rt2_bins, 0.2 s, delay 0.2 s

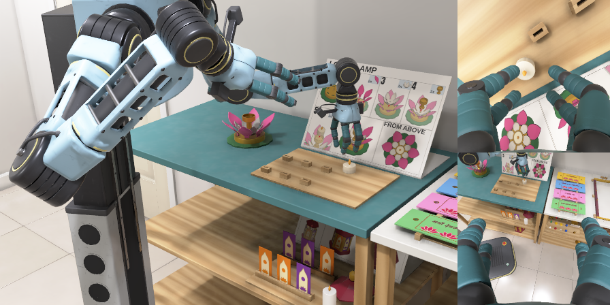R 344 -274 459, 25 78 -57, 96 -27 5, 112, tips 19 -66 131, 19 66 131, -19 66 131, -19 -66 131. L 461 406 86, 1 3 -100, -46 89 2, 33, tips 19 25 131, 19 -25 131, -19 -25 131, -19 25 131. Base. Camera 543 -1198 739, -24 89 -38, 97 24 -6

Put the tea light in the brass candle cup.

0 128 128 128 128 128 128 0 128 128 128 128 128 128 128 128 128 128 128 128 128 128 128 128 128 128 178 128 128 128 128 128 128 128 128 128 128 128 128 128 128 128
